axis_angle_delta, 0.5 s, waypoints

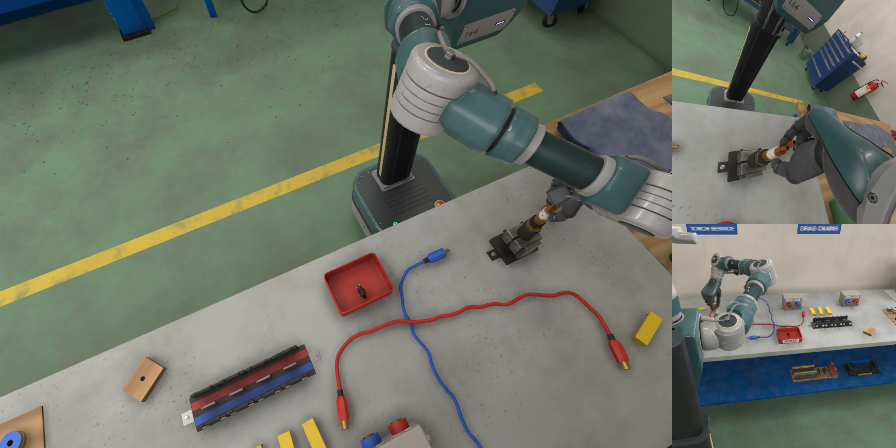R 527 -93 1004, 0 0 -100, -84 54 0, 12, tips 16 28 124, 15 66 125, 6 44 71, -9 39 64, -22 39 57. Base. Camera 669 -594 1608, -43 16 -89, 42 91 -3

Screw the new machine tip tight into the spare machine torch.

position: -0.4 -0.1 0.0; rotation: -0.01 0.00 1.00 64.1; gripper: 1.2; thumb: 0.1 -0.1 0.0; index: 0.0 0.0 0.0; middle: 0.0 0.0 0.3; ring: 0.0 0.0 0.1; little: 0.0 0.0 0.2
base: 0.0 0.0 0.0
